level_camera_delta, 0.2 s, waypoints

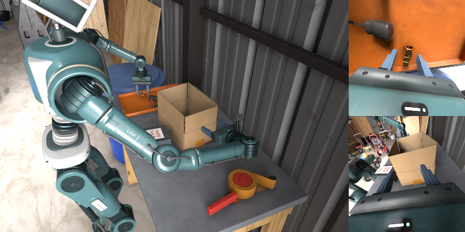R 149 638 859, -50 19 84, 86 1 51, 70. L -202 799 1433, 0 100 1, -100 0 2, 52. Base. Camera 1609, 0 56 83, 100 1 0

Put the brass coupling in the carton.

R500500500500500500500 L500510500500500500500 B500500500
